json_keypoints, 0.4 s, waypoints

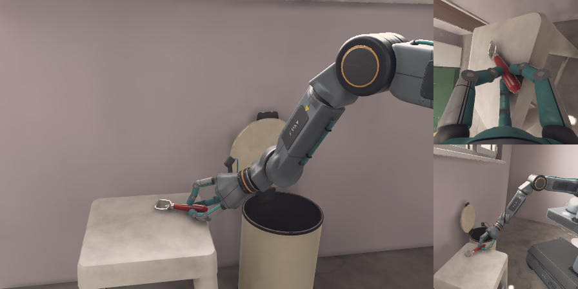R 145 749 457, -27 78 -57, 19 -54 -82, 16, tips 0 -14 144, 16 6 145, -16 6 145. Camera -537 225 959, 77 52 -36, 57 -82 3
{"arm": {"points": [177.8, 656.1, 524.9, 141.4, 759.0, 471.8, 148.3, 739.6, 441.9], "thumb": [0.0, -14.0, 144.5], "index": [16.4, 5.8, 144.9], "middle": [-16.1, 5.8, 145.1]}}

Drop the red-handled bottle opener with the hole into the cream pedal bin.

{"arm": {"points": [216.9, 634.8, 585.3, 182.1, 733.4, 525.5, 186.1, 722.1, 508.2], "thumb": [0.0, 2.0, 135.2], "index": [-7.3, -4.0, 130.2], "middle": [8.8, -4.4, 130.2]}}
